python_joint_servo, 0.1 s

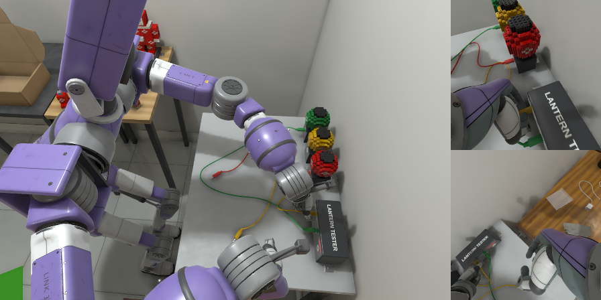R joints 123 71 -77 109 -86 85 -61, 507 -253 201, 9 73 -68, 30 -67 -68, 9, tips 18 29 106, 18 64 107, 7 43 74, -10 40 66. L joints 112 -3 -90 56 -117 84 -17, 633 -87 32, 34 -47 -81, 0 -86 50, 0, tips 15 -38 105, 18 -58 108, 7 -45 63, -10 -43 55. Torso joints 344. Base. Camera 430 -422 823, -6 58 -81, 100 8 -2
right.servo_j([2.141, 1.243, -1.345, 1.905, -1.504, 1.480, -1.069])
right.gripper.move(0.009)
right.move_thumb(0.018, 0.029, 0.106)
right.move_index(0.018, 0.064, 0.107)
right.move_middle(0.007, 0.043, 0.074)
right.move_ring(-0.010, 0.040, 0.066)
left.servo_j([1.949, -0.059, -1.575, 0.978, -2.036, 1.466, -0.303])
left.gripper.move(0.000)
left.move_thumb(0.015, -0.038, 0.105)
left.move_index(0.018, -0.058, 0.108)
left.move_middle(0.007, -0.045, 0.063)
left.move_ring(-0.010, -0.043, 0.055)
torso.move(0.344)
base.move(0.000, 0.000, 0.000)

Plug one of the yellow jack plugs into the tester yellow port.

right.servo_j([2.141, 1.244, -1.344, 1.906, -1.504, 1.480, -1.068])
right.gripper.move(0.010)
left.servo_j([1.949, -0.054, -1.575, 0.992, -2.037, 1.470, -0.299])
left.move_thumb(0.022, -0.062, 0.088)
left.move_index(0.024, -0.032, 0.087)
left.move_ring(-0.010, -0.043, 0.056)
